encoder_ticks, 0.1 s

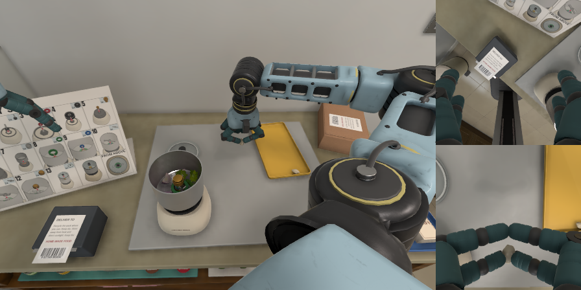R joints 73 97 -78 121 -99 84 -23, 373 -439 156, 8 -11 -99, -66 -75 3, 0, tips 19 -6 108, 19 7 108, -19 10 109, -19 -11 110. L joints 111 -13 -106 21 -64 102 -56, 577 0 332, 0 0 -100, 0 -100 0, 112, tips 19 66 131, 19 -66 131, -19 -66 131, -19 66 131. Torso joints 767. Base. Head -46 46. Camera 109 -61 608, 48 -50 -72, -72 -69 0
2878,3153,1163,3429,927,2999,1785,0,19,-6,108,19,7,108,-19,10,109,-19,-11,110,3307,1895,845,2282,1321,3206,1411,112,19,66,131,19,-66,131,-19,-66,131,-19,66,131,767,0,0,2048,1520,2574

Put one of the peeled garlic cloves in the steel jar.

2908,3104,1216,3506,981,3051,1675,0,19,-5,108,19,6,107,-19,7,107,-19,-7,108,3307,1894,845,2281,1321,3206,1410,112,19,66,131,19,-66,131,-19,-66,131,-19,66,131,767,0,0,2048,1520,2574
